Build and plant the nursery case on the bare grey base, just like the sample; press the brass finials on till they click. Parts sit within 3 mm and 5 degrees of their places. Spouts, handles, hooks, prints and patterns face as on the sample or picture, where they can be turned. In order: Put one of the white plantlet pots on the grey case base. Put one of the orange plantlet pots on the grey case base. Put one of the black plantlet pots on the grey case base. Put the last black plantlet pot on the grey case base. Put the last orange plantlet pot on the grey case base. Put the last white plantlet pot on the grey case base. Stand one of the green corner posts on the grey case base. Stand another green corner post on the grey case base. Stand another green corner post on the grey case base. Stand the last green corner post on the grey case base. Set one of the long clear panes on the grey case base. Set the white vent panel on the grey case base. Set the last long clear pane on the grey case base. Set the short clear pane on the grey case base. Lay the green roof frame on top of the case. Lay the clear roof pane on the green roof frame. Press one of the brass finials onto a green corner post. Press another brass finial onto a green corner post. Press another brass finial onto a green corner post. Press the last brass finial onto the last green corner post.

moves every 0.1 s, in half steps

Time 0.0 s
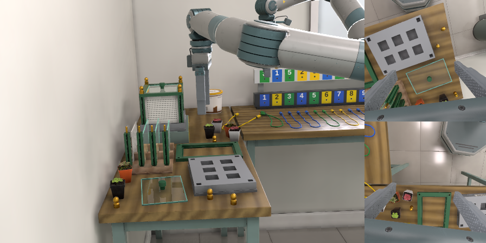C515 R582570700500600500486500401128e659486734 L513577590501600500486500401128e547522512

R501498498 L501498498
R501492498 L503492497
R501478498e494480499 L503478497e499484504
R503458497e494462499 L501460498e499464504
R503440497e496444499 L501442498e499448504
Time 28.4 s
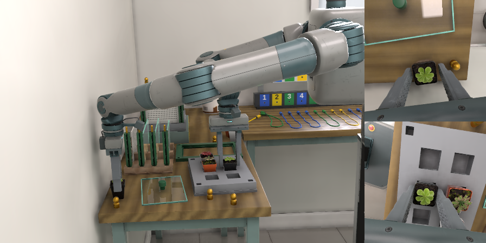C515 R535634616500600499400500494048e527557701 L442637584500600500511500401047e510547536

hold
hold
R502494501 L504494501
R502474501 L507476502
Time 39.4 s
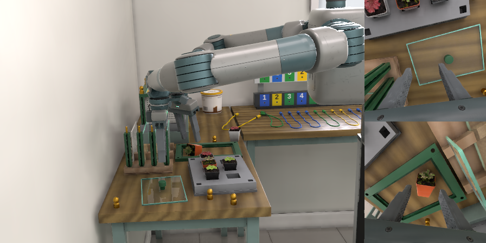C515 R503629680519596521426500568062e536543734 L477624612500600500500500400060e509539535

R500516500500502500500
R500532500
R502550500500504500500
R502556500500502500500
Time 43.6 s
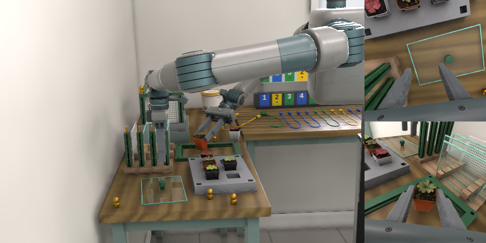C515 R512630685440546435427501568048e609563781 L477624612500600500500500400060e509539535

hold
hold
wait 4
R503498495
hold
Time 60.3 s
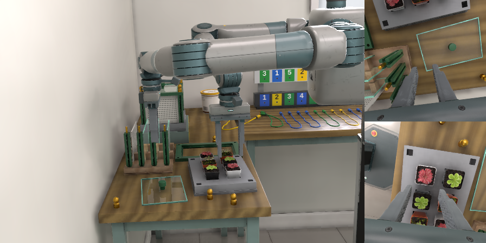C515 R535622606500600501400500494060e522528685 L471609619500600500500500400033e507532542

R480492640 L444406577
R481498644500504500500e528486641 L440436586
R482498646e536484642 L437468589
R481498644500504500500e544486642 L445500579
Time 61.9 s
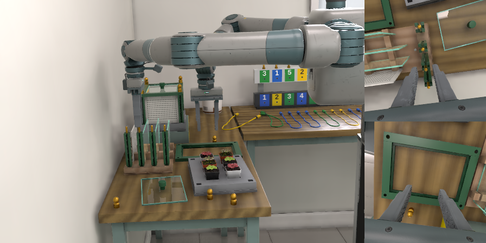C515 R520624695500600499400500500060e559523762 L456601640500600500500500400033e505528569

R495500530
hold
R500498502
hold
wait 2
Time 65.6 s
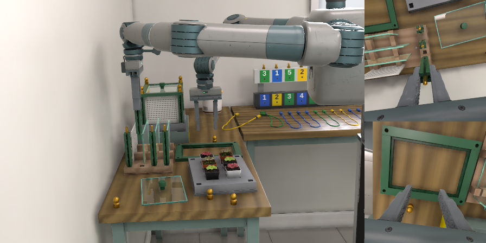C515 R519624697500600500400500500060e561523764 L456582639500600500499500400020e505520569

L537364501500498500500
L571390504
L604426504e506452466
L631464506500498498500e504470458
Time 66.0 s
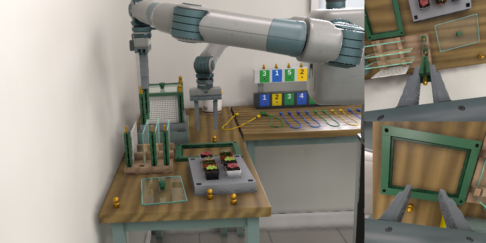C515 R519624697500600500400500500060e561523764 L466566641499600500500500400020e507509566

L642490507500496498500
L646514508
L642538507501496498500
L638556508
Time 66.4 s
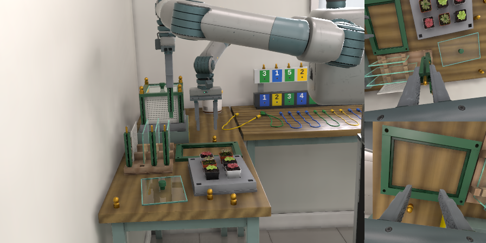C515 R519624697500600500400500500060e561523764 L488568642499600500502500400020e507507560

L633568507
L631572508501496498500
L631576508e494534510
L631576508e494534520
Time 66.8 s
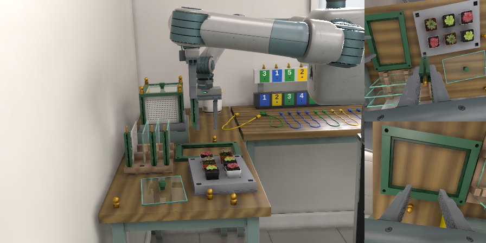C515 R519624697500600500400500500060e561523764 L508580644499600500504500400020e506512559

L631574508501498498500e496532526
L631574508501498498500
L631572506501496498500
L627572507
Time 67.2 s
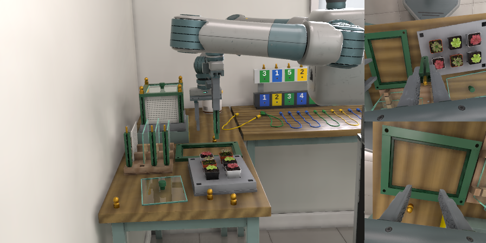C515 R519624697500600500400500500060e561524764 L529592646499600500505500400020e506517564

L619570507
L598566505500498498500
L568556502
L541542500
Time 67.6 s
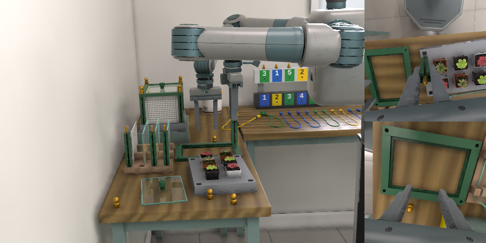C515 R519624697500600500400500500060e561523764 L543602648500600500506500400020e505523572

hold
hold
L503502497
hold
hold
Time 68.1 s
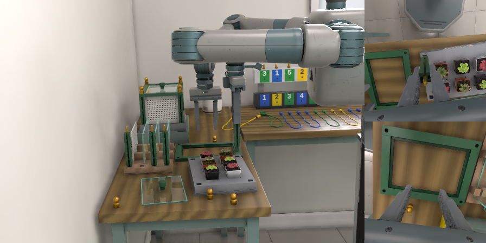C515 R519624697500600500400500500060e560523764 L545605648500600500507500400020e505526573

L502510500500500502500
L502522500
L504528499
L502526500500500502500
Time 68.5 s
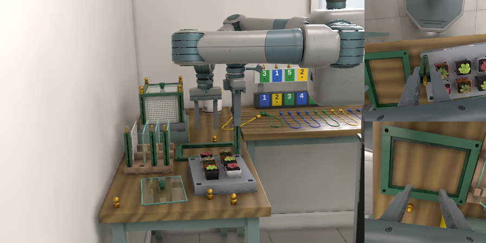C515 R519624697500600500400500500060e561524764 L545607648500600500507500400020e505528574

L501522498
L501522498
L501528498
L503534497
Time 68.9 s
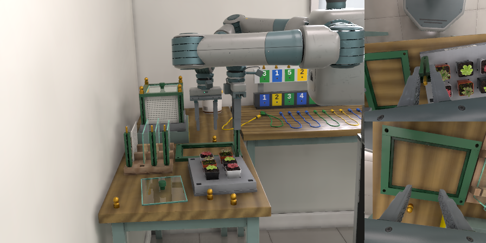C515 R519624697500600500400500500060e561523764 L545611648499600500506500400020e505530574

L504542499
L504544499
L502534500
hold
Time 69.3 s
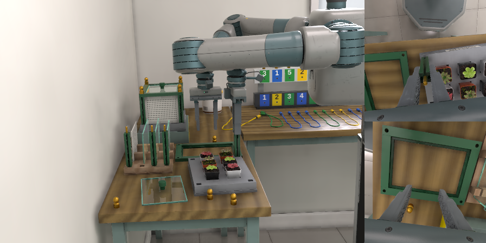C515 R519624697500600500400500500060e560523764 L545615648499600500506500400020e505533575

L503510497
L503502497
L503500497
hold
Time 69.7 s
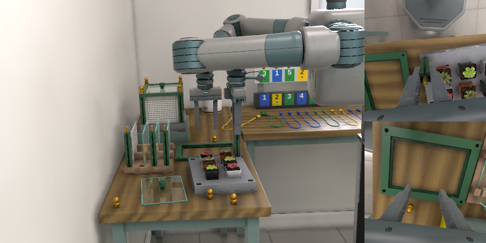C515 R519624697500600500400500500060e560524764 L545615648499600500506500400020e505533575

hold
hold
hold
hold
L503500497500500500513
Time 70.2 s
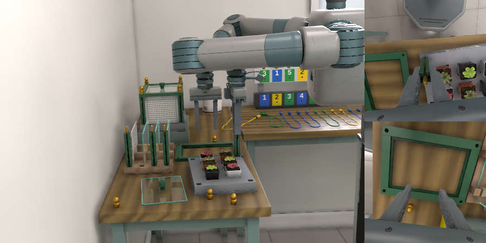C515 R519624697500600500400500500060e561523764 L545615648499600500507500400020e505533575

hold
hold
L502498500
L502484500
L500464498e498472499
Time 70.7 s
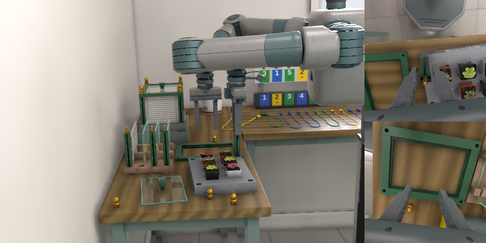C515 R519624697500600500400500500060e561523764 L545615648499600500507500400033e505533575

L500432498e498446492
L500402498
L480396494
L446414490
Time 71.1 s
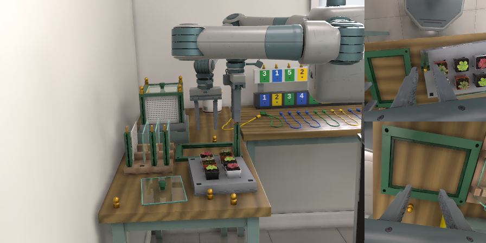C515 R519624697500600500400500500060e560522763 L544602648499600500506500400033e505523574

L408446485500502500500
L381472483500504500500
L366490481
L360498480500504500500
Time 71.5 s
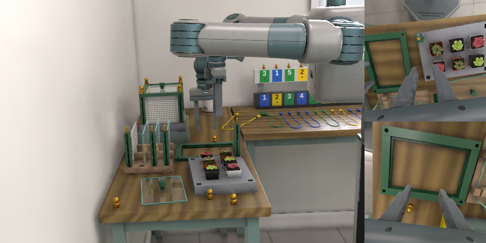C515 R519624697500600500400500500060e560523763 L525596645499600500505500400033e505520565

L360500480500504500500
L360500480500504500500
L360500480500504502500
L358502481500504502500
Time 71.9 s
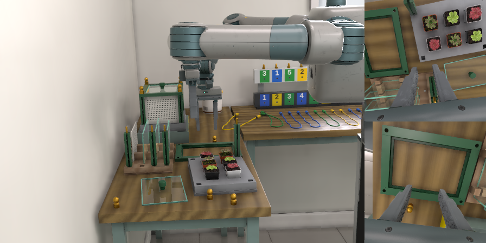C515 R519624697500600500400500500060e560523763 L503596642500600500503500400033e505522558

L362506482500504502500
L370510482500504502500
L395518484500504502500
L425526487
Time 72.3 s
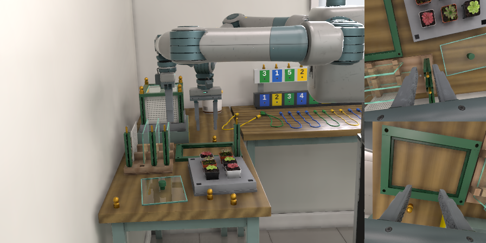C515 R519624697500600500400500500060e560522763 L483598640501600500500500400033e505524557

L457526492
hold
hold
hold
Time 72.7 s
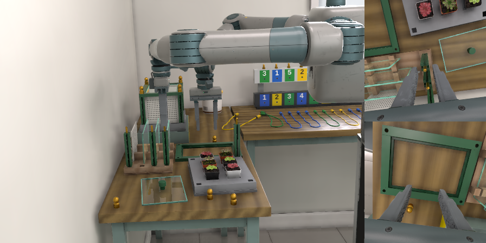C515 R519624697500600500400500500060e560522763 L479601639500600500500500400033e505526558

hold
L502520500
L502540500
L502560500
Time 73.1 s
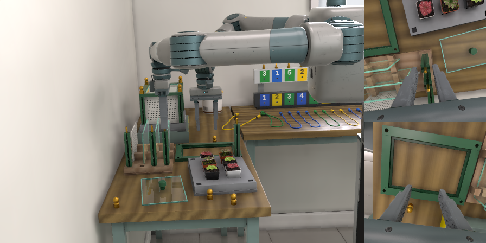C515 R519624697500600500400500500060e560522763 L479604639500600500500500400033e505528558

L501568498
L501564498
L501554498
L503534497
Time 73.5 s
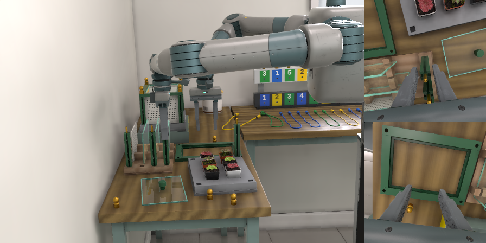C515 R519624697500600500400500500060e560522763 L479614639500600500500500400033e505534559

hold
hold
hold
hold
L501500498500500500467
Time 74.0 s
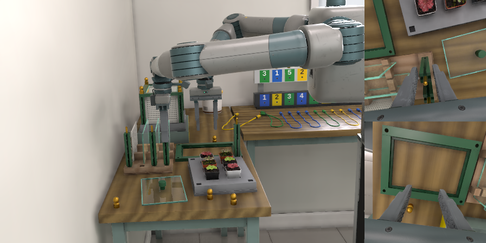C515 R519624697500600500400500500060e560522763 L479616639500600500500500400033e505535559

hold
hold
hold
L501496498
L501478498
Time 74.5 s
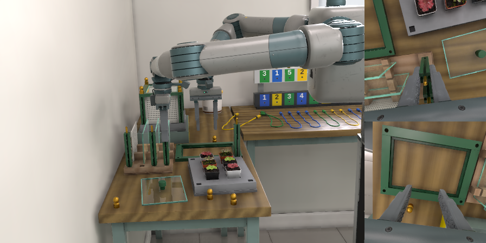C515 R519624697500600500400500500060e560522763 L479616639500600500500500400020e505535559

L506458499
L519436502
L541426507500498500500
L571436514500494500500
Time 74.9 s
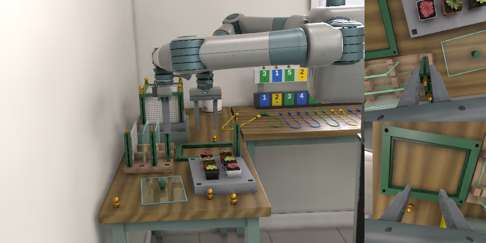C515 R519624697500600500400500500060e560522763 L482607640500600500500500400020e505531558

L597456520
L608476521500492498500
L605490518500494498500
L581502513500494498500
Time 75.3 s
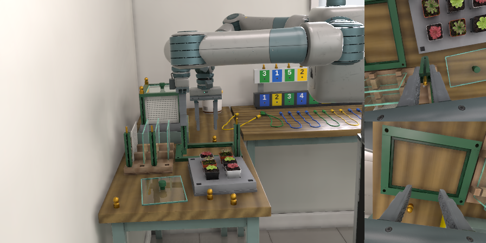C515 R519624697500600500400500500060e560522763 L498603644499600500504500400020e505527559

L558510509
L534512504500496500500
hold
hold
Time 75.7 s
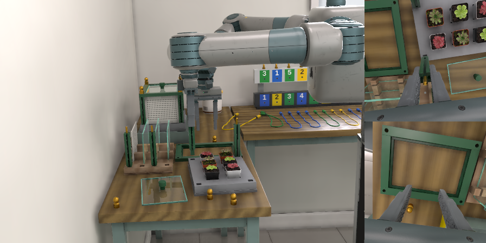C515 R519624697500600500400500500060e560523763 L503605645499600500506500400020e505528561

hold
hold
L501510498
L501520498502500500500
L501526498
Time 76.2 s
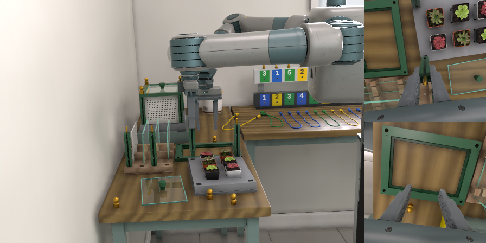C515 R519624697500600500400500500060e560523763 L503607645500600500506500400020e505529561

L501524496
L501522498
L501524498
L502528500
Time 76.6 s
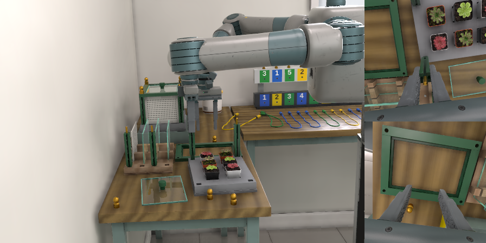C515 R519624697500600500400500500060e560522763 L503610645499600500506500400020e505532560

L501534498
L501542498
L501544498
L501536498
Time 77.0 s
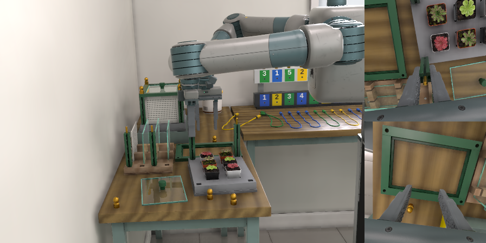C515 R519624697500600500400500500060e560523763 L503615645499600500506500400020e505535561

L503522497
L503510497e500500500
L503500497e500496500
L503498497
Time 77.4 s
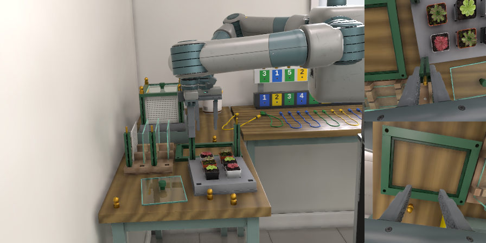C515 R519624697500600500400500500060e560523763 L503615645499600500506500400020e505534561

hold
hold
hold
L503498497500500500513
hold
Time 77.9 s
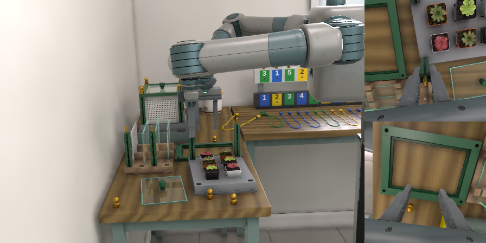C515 R519624697500600500400500500060e560522763 L503615645499600500506500400020e505534561

hold
hold
L501486498
L500462498
L500428498
